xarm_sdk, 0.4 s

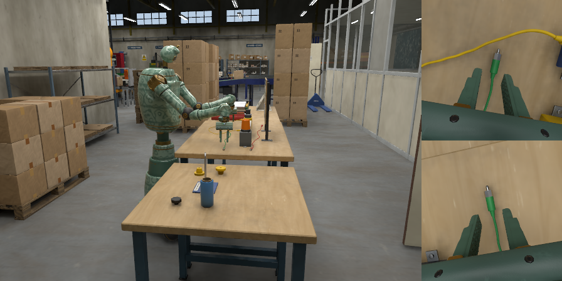R 554 -420 918, 1 -33 -94, -100 -5 0, 32. L 526 360 919, -1 34 -94, 100 4 0, 30. Base. Camera 787 -2437 1406, -15 96 -23, 99 16 -1
right.set_servo_cartesian([554.3, -420.2, 917.6, 179.9, -19.5, -87.2])
right.set_gripper_position(250)
left.set_servo_cartesian([526.4, 360.1, 919.4, -180.0, -19.9, 92.1])
left.set_gripper_position(233)
base.move(0.0, 0.0, 0.0)

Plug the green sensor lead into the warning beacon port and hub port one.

right.set_servo_cartesian([556.2, -436.9, 882.3, 179.8, -19.5, -87.9])
right.set_gripper_position(233)
left.set_servo_cartesian([531.7, 372.6, 883.7, -179.7, -19.9, 91.3])
base.move(0.0, -0.1, 0.0)
